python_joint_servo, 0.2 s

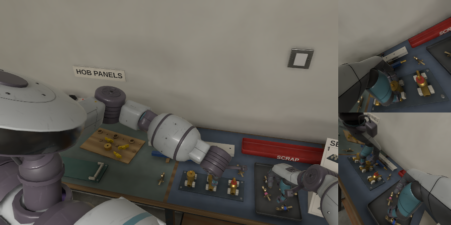R joints 110 66 -118 99 114 -26 -30, 689 -324 97, 3 12 -99, 70 70 11, 28, tips 21 24 153, 22 91 155, 9 54 93. L joints 94 14 -101 101 44 -100 124, 649 -88 62, 1 1 -100, -82 -57 -1, 31, tips 22 -32 153, 34 -82 155, 9 -84 155. Torso joints 525. Base. Camera -62 -386 954, 66 47 -59, 56 -83 -3
right.servo_j([1.927, 1.156, -2.061, 1.734, 1.983, -0.456, -0.526])
right.gripper.move(0.028)
right.move_thumb(0.021, 0.024, 0.153)
right.move_index(0.022, 0.091, 0.155)
right.move_middle(0.009, 0.054, 0.093)
left.servo_j([1.637, 0.244, -1.766, 1.755, 0.771, -1.749, 2.169])
left.gripper.move(0.031)
left.move_thumb(0.022, -0.032, 0.153)
left.move_index(0.034, -0.082, 0.155)
left.move_middle(0.009, -0.084, 0.155)
torso.move(0.525)
base.move(0.000, 0.000, 0.000)

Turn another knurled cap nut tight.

right.servo_j([1.932, 1.157, -2.062, 1.737, 1.979, -0.457, -0.523])
right.gripper.move(0.027)
right.move_thumb(0.021, 0.025, 0.153)
right.move_middle(0.009, 0.055, 0.093)
left.servo_j([1.711, 0.355, -1.851, 1.873, 0.676, -1.415, 1.802])
left.gripper.move(0.028)
left.move_thumb(0.022, -0.036, 0.153)
left.move_index(0.033, -0.082, 0.155)
left.move_middle(0.009, -0.086, 0.155)
torso.move(0.524)
